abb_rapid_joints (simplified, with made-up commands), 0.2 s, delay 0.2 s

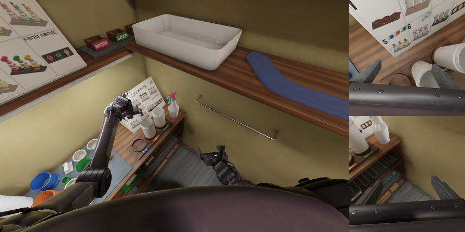R joints -14 63 -62 121 48 -34 42, 363 -238 986, 78 0 -62, 0 -100 0, 104. L joints 26 7 -7 73 -25 -78 40, 640 214 1014, 33 5 -94, 16 -99 0, 108. Torso joints 946. Base. Head -7 53. Camera 129 -10 1649, 60 -7 -80, -12 -99 0
T_ROB_R: MoveAbsJ [-13.5,62.6,-61.6,120.8,48.5,-33.5,41.7], v10, fine, tool0;
T_ROB_R: g_MoveTo 103.8;
T_ROB_L: MoveAbsJ [26.1,7.3,-7.2,72.9,-25.1,-77.9,39.9], v10, fine, tool0;
T_ROB_L: g_MoveTo 108.4;
Set_torso [945.9];
Set_base [0.0,0.0,0.0];
Set_head [-6.9,52.6];

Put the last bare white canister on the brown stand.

T_ROB_R: MoveAbsJ [-13.6,62.6,-61.7,120.7,48.5,-33.4,41.7], v10, fine, tool0;
T_ROB_L: MoveAbsJ [28.2,10.0,-4.9,67.1,-30.9,-71.9,37.4], v150, fine, tool0;
Set_base [0.0,-0.1,0.0];
